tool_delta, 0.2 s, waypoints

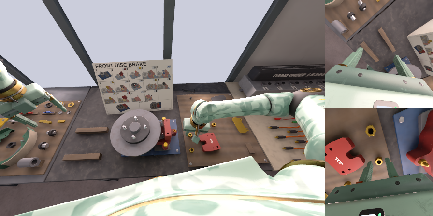R 153 545 226, -1 100 -1, -100 -1 7, 36. L -437 355 220, 0 100 0, 72 0 69, 89. Base. Head -12 54. Camera 575, 0 81 59, 100 0 0

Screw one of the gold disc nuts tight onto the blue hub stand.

R499500506500500499500 L499500501
